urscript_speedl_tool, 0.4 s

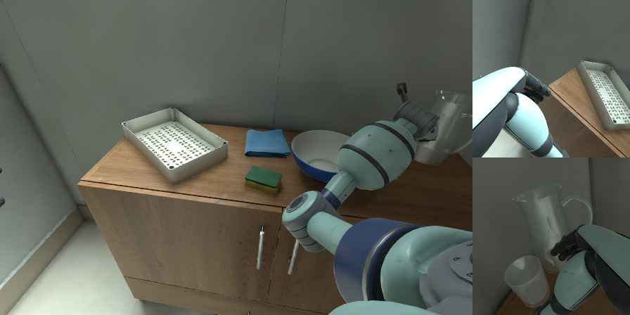R 490 365 630, 0 68 73, 100 -1 1, 94, tips 15 -7 124, 21 101 125, 4 102 125, -12 102 122. L -369 260 276, 62 65 44, 69 -17 -70, 96, tips 15 12 123, 21 -106 124, 4 -106 125, -13 -107 122. Camera 495, 0 59 80, 100 -1 0

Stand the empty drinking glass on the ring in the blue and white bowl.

speedl(in_tool([0.028, 0.010, 0.036, -0.52, 0.05, 0.48]), a=5) # right
rq_move(3) # right
set_thumb([0.000, 0.000, 0.000]) # right
set_index([0.000, 0.000, 0.000]) # right
set_middle([0.000, 0.000, 0.000]) # right
set_ring([0.000, 0.000, 0.000]) # right
speedl(in_tool([0.000, 0.000, 0.000, 0.00, 0.00, 0.00]), a=5) # left
rq_move(0) # left
set_thumb([0.000, 0.000, 0.000]) # left
set_index([0.000, 0.000, 0.000]) # left
set_middle([0.000, 0.000, 0.000]) # left
set_ring([0.000, 0.000, 0.000]) # left
